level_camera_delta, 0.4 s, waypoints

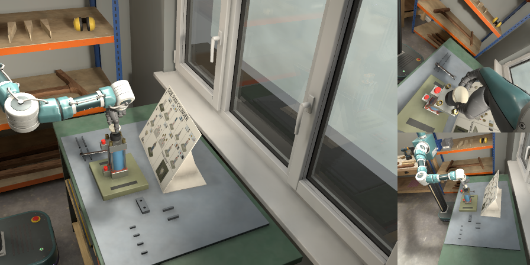R -277 868 1307, 4 100 1, -43 1 90, 34, tips 15 22 124, 26 70 125, 8 71 125, -10 43 56, -22 42 51. Base. Camera 1920, 3 56 83, 100 -6 0

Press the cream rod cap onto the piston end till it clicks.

R498512500500500501485t507552472i495472490m497473488r500500500l500500501 B500500500
